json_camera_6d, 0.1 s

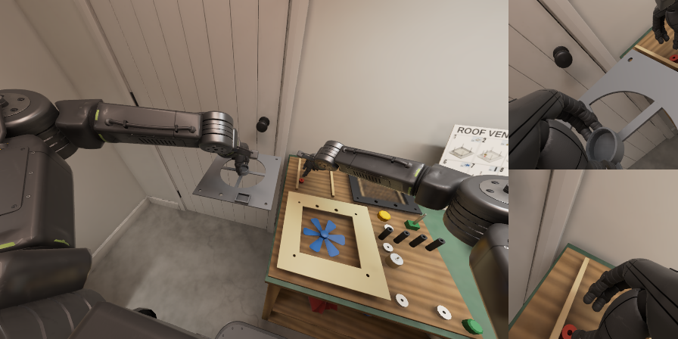R 206 7 684, -23 64 73, 38 -63 68, 28, tips 13 19 105, 20 60 106, 5 60 105, -8 34 55, -18 33 50. L -39 -6 532, 0 73 68, -26 66 -71, 31, tips 13 -17 104, 20 -61 105, 5 -59 105, -9 -36 47, -18 -35 43. Base. Camera 543, 0 -73 -68
{"right": {"position": [0.206, 0.007, 0.684], "rotation": [-0.895, -0.436, 0.095, 0.379, -0.632, 0.676], "gripper": 0.028, "thumb": [0.013, 0.019, 0.105], "index": [0.020, 0.060, 0.106], "middle": [0.005, 0.060, 0.105], "ring": [-0.008, 0.034, 0.055], "little": [-0.018, 0.033, 0.050]}, "left": {"position": [-0.039, -0.006, 0.532], "rotation": [0.966, 0.175, -0.193, -0.260, 0.656, -0.709], "gripper": 0.031, "thumb": [0.013, -0.017, 0.104], "index": [0.020, -0.061, 0.105], "middle": [0.005, -0.059, 0.105], "ring": [-0.009, -0.036, 0.047], "little": [-0.018, -0.035, 0.043]}, "base": [0.000, 0.000, 0.000]}

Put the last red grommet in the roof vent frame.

{"right": {"position": [0.206, 0.012, 0.688], "rotation": [-0.893, -0.441, 0.090, 0.379, -0.629, 0.679], "gripper": 0.028, "thumb": [0.013, 0.019, 0.104], "index": [0.020, 0.059, 0.106], "middle": [0.005, 0.059, 0.105], "ring": [-0.008, 0.034, 0.055], "little": [-0.017, 0.033, 0.050]}, "left": {"position": [-0.039, -0.006, 0.531], "rotation": [0.966, 0.176, -0.192, -0.260, 0.655, -0.709], "gripper": 0.016, "thumb": [0.018, -0.053, 0.089], "index": [0.017, -0.040, 0.099], "middle": [0.005, -0.044, 0.099], "ring": [-0.009, -0.036, 0.047], "little": [-0.018, -0.035, 0.042]}, "base": [0.000, 0.000, 0.000]}
